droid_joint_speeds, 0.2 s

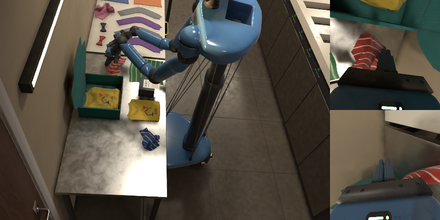R joints 10 12 82 45 -54 -145, 669 -189 121, 72 45 -52, -45 -26 -85, 6. L joints -28 24 85 -16 -90 -51, 610 9 151, 41 10 -90, 88 22 43, 2. Torso joints 732. Base. Camera 53 1448 1653, 4 -62 -79, -96 -23 13

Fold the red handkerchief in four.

[0.07, -0.17, 0.38, 0.01, -0.20, 0.03, 0.96, -0.11, -0.08, 0.44, -0.04, -0.37, 0.00, 1.00, 0.000, 0.000, 0.000, 0.00]
